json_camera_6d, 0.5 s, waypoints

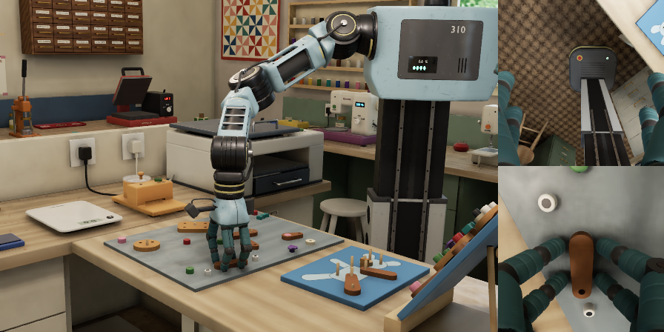R -42 190 1191, -2 98 21, -43 -20 88, 26, tips 19 -21 131, 19 21 131, -19 21 131, -19 -21 131. L 567 -191 1157, -2 98 21, -100 -3 3, 112, tips 19 66 131, 19 -66 131, -19 -66 131, -19 66 131. Base. Camera 455, 2 -98 -21
{"right": {"position": [-0.042, 0.190, 1.191], "rotation": [-0.901, 0.072, -0.428, -0.434, -0.195, 0.880], "gripper": 0.026, "thumb": [0.019, -0.021, 0.131], "index": [0.019, 0.021, 0.131], "middle": [-0.019, 0.021, 0.131], "ring": [-0.019, -0.021, 0.131]}, "left": {"position": [0.567, -0.191, 1.157], "rotation": [-0.033, 0.207, -0.978, -0.999, -0.026, 0.028], "gripper": 0.112, "thumb": [0.019, 0.066, 0.131], "index": [0.019, -0.066, 0.131], "middle": [-0.019, -0.066, 0.131], "ring": [-0.019, 0.066, 0.131]}, "base": [0.000, 0.000, 0.000]}

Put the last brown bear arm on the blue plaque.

{"right": {"position": [-0.042, 0.191, 1.191], "rotation": [-0.901, 0.073, -0.428, -0.434, -0.196, 0.880], "gripper": 0.003, "thumb": [0.019, -0.013, 0.129], "index": [0.019, 0.009, 0.128], "middle": [-0.019, 0.009, 0.128], "ring": [-0.019, -0.009, 0.128]}, "left": {"position": [0.566, -0.191, 1.157], "rotation": [-0.033, 0.207, -0.978, -0.999, -0.026, 0.029], "gripper": 0.112, "thumb": [0.019, 0.066, 0.131], "index": [0.019, -0.066, 0.131], "middle": [-0.019, -0.066, 0.131], "ring": [-0.019, 0.066, 0.131]}, "base": [0.000, 0.000, 0.000]}
